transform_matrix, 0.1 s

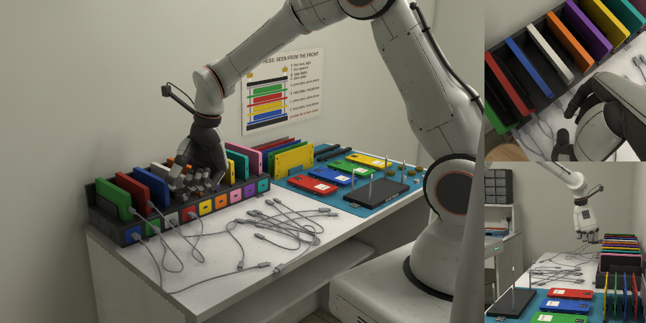R 635 267 123, -13 65 -75, 48 -62 -62, 11, tips 25 44 154, 25 90 157, 9 62 105, -14 57 94, -30 55 85. Base. Camera -317 684 572, 79 -51 -34, -55 -84 -2
matrix: 0.869 0.479 -0.128 0.635 0.440 -0.625 0.645 0.267 0.229 -0.617 -0.753 0.123; gripper: 0.011; thumb: 0.025 0.044 0.154; index: 0.025 0.090 0.157; middle: 0.009 0.062 0.105; ring: -0.014 0.057 0.094; little: -0.030 0.055 0.085
base: 0.000 0.000 0.000

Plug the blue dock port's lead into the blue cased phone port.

matrix: 0.697 0.706 -0.130 0.623 0.671 -0.577 0.467 0.259 0.254 -0.412 -0.875 0.120; thumb: 0.024 0.043 0.154; index: 0.025 0.089 0.156; little: -0.030 0.056 0.084
